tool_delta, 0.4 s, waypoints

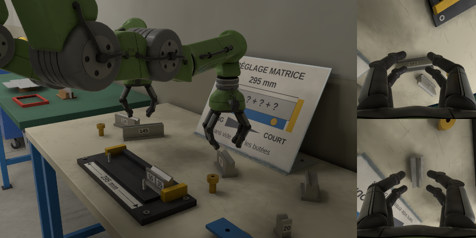R 126 353 936, 0 100 0, -99 0 -15, 44, tips 18 -30 146, 18 30 147, -18 30 147, -18 -30 147. L -133 326 1153, 0 100 0, -100 0 -8, 42, tips 18 29 147, 18 -29 147, -18 -29 146, -18 29 147. Base. Camera 441, 0 29 96, 100 1 0

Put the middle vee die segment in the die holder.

R499499527500500500492t500502500i500498500m500498500r500503500 L500500500500500500499t500499500i500500500m500500500r500500500 B500500500
